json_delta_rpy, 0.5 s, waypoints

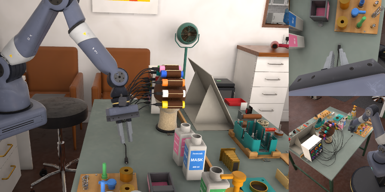R 219 -485 84, -17 -35 -92, -90 44 0, 19. Base. Camera -439 -1042 545, 76 56 -32, 60 -80 4

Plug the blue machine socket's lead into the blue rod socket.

{"arm": {"position": {"x": -10.0, "y": -8.4, "z": -38.0}, "rotation": {"roll": -0.2, "pitch": 0.1, "yaw": -12.3}}}
